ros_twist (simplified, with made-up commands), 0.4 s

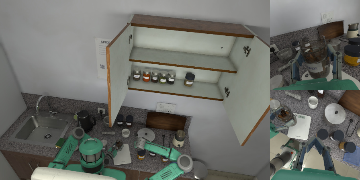R 445 -250 1145, 51 14 -85, 26 -96 0, 0. L 502 -83 1050, 91 -41 0, -41 -91 0, 67. Base. Camera -485 -255 2448, 80 5 -60, 11 -99 6

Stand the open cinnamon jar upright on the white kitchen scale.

right_twist: {linear: {x: 0.000, y: -0.001, z: 0.000}, angular: {x: 0.00, y: 0.00, z: 0.00}}
right_gripper: {position: 0.000}
left_twist: {linear: {x: 0.004, y: -0.051, z: -0.149}, angular: {x: 0.01, y: 0.00, z: 0.08}}
left_gripper: {position: 0.050}
cmd_vel: {linear: {x: 0.000, y: 0.000}, angular: {z: 0.000}}
